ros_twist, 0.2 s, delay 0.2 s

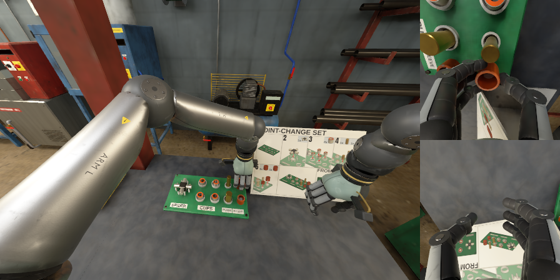R 395 -326 131, 0 0 -100, 13 99 0, 42, tips 0 -30 145, 23 29 147, 0 29 146, -23 29 147. L 534 -89 35, -3 -2 -100, 100 -1 -3, 32, tips 0 22 144, 23 -13 144, 0 -28 147, -23 -15 145. Base. Head 6 37. Camera 141 6 560, 79 8 -61, 10 -100 0

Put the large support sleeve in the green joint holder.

right_twist: {linear: {x: 0.000, y: 0.000, z: 0.000}, angular: {x: 0.00, y: 0.00, z: 0.00}}
right_gripper: {position: 0.043}
right_thumb: {thumb_x: 0.000, thumb_y: 0.000, thumb_z: 0.000}
right_index: {index_x: 0.000, index_y: 0.000, index_z: 0.000}
right_middle: {middle_x: 0.000, middle_y: 0.000, middle_z: 0.000}
right_ring: {ring_x: 0.000, ring_y: 0.000, ring_z: 0.000}
left_twist: {linear: {x: 0.000, y: -0.003, z: -0.004}, angular: {x: 0.00, y: 0.00, z: 0.00}}
left_gripper: {position: 0.018}
left_thumb: {thumb_x: 0.000, thumb_y: 0.000, thumb_z: 0.000}
left_index: {index_x: 0.000, index_y: 0.000, index_z: 0.000}
left_middle: {middle_x: 0.000, middle_y: 0.000, middle_z: 0.000}
left_ring: {ring_x: 0.000, ring_y: 0.000, ring_z: 0.000}
cmd_vel: {linear: {x: 0.000, y: 0.000}, angular: {z: 0.00}}
head: {pan: 0.00, tilt: 0.00}
